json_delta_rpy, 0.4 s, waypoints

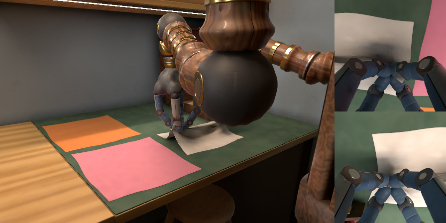R 461 -110 44, -7 5 -100, 58 82 0, 10, tips 0 -16 176, 12 -1 174, -1 14 175, -12 1 174. L 433 73 56, -3 -12 -99, -82 57 -4, 4, tips 0 13 176, 10 1 174, 1 -11 174, -11 -2 175. Base. Camera -223 471 324, 85 -46 -28, -47 -88 3

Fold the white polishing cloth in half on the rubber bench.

{"right": {"position": {"x": -3.3, "y": 0.0, "z": 2.7}, "rotation": {"roll": 0.5, "pitch": -0.3, "yaw": 0.0}, "grip": 0.00, "thumb": {"thumb_x": 0.0, "thumb_y": 2.9, "thumb_z": -1.7}, "index": {"index_x": -2.4, "index_y": 1.0, "index_z": -1.6}, "middle": {"middle_x": 0.2, "middle_y": -5.9, "middle_z": -3.5}, "ring": {"ring_x": 2.7, "ring_y": -1.0, "ring_z": -1.3}}, "left": {"position": {"x": -1.4, "y": -0.1, "z": 9.2}, "rotation": {"roll": 0.1, "pitch": -0.2, "yaw": -0.1}, "grip": 0.00, "thumb": {"thumb_x": 0.0, "thumb_y": -3.5, "thumb_z": -2.0}, "index": {"index_x": -2.8, "index_y": -0.8, "index_z": -1.2}, "middle": {"middle_x": -0.2, "middle_y": 3.1, "middle_z": -1.5}, "ring": {"ring_x": 5.6, "ring_y": 1.5, "ring_z": -3.1}}, "base": {"forward": -0.8, "left": 0.6, "turn_left": 0.0}}
